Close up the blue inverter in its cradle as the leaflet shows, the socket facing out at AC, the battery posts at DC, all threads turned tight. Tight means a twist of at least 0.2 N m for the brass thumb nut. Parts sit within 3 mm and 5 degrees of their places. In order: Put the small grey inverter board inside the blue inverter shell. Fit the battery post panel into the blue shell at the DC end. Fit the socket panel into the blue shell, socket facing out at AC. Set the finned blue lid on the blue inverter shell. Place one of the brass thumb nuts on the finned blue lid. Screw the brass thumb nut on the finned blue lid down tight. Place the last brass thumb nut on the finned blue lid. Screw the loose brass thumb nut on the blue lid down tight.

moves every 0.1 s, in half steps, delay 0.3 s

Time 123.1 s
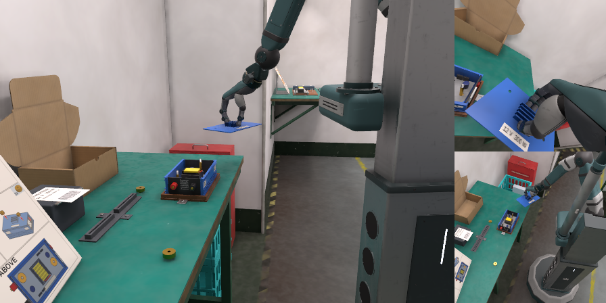C515 R509558543497600497420500560030t515524624i521569625m504569625e574430505

R501500501500500500500 B504500521
R499500501 B507500536
B510500550
R499498499 B512501560
B513501568
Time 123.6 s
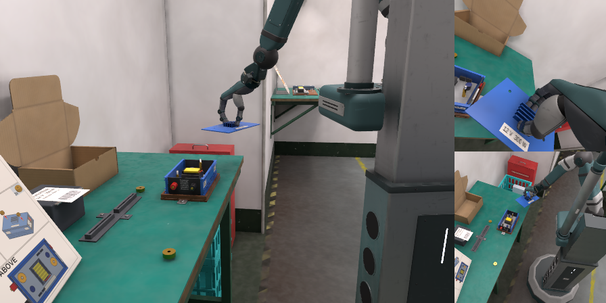C515 R506558541497600496419500558030t515524624i521569625m504569625e572430505

B514501571
B514501571
B514501569
B513501562
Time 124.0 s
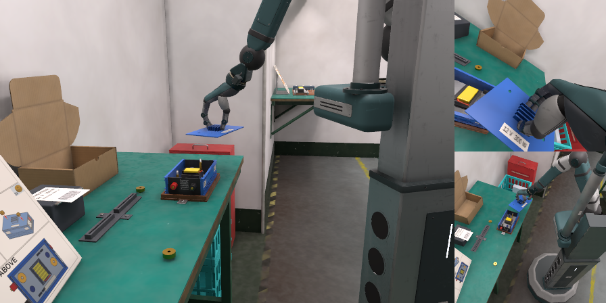C515 R493558525498600496410500543030t515524624i521569625m504569625e565430501

B510501552
B508500540
B505500526
R501498501 B502500512
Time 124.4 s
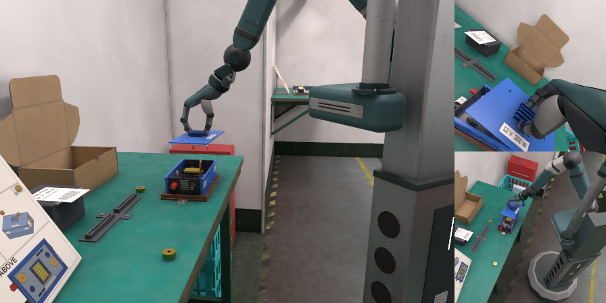C515 R482558504499600496403500523030t515524624i521569625m504569625e557430495

hold
R501498501
hold
hold
